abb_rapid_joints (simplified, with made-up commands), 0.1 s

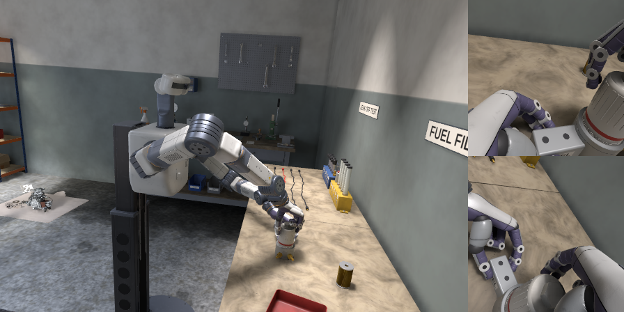R joints 125 33 -147 101 98 -18 26, 595 -159 986, 0 0 -100, 82 57 0, 63, tips 15 8 124, 24 85 125, 6 86 126, -10 40 66, -22 39 60. L joints 42 21 -59 92 33 -41 78, 595 -81 902, 0 -77 -64, -100 0 0, 28, tips 15 -26 124, 24 -68 125, 6 -69 125, -10 -43 56, -22 -42 51. Torso joints 713. Base. Camera 515 -1205 1531, -13 96 -26, 99 15 7
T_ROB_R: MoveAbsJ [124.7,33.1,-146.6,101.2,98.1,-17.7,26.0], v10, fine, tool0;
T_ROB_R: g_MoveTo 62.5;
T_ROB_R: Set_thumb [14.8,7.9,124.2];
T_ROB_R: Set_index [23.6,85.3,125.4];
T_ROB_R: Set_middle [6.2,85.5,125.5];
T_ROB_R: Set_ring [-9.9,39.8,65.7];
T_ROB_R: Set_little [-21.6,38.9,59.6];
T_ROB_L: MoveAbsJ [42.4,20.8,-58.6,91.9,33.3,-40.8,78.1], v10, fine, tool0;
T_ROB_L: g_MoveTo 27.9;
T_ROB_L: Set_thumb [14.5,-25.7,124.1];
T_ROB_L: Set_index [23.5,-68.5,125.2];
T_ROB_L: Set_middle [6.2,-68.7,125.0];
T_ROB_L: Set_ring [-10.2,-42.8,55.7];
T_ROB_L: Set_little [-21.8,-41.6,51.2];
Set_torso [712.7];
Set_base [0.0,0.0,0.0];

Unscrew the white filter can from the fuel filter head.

T_ROB_R: MoveAbsJ [124.6,32.3,-145.2,104.2,75.7,-23.9,58.2], v150, fine, tool0;
T_ROB_R: Set_thumb [15.0,7.3,124.8];
T_ROB_R: Set_index [23.5,85.1,125.4];
T_ROB_R: Set_middle [6.3,85.3,125.5];
T_ROB_R: Set_ring [-10.0,39.9,65.6];
T_ROB_R: Set_little [-21.4,38.9,59.7];
T_ROB_L: MoveAbsJ [42.4,20.8,-58.7,91.7,33.3,-40.6,78.0], v30, fine, tool0;
T_ROB_L: g_MoveTo 12.9;
T_ROB_L: Set_thumb [15.4,-58.6,111.2];
T_ROB_L: Set_index [21.7,-52.5,120.3];
T_ROB_L: Set_middle [5.6,-53.7,119.2];
T_ROB_L: Set_ring [-10.6,-42.3,55.8];
T_ROB_L: Set_little [-21.2,-40.7,52.0];
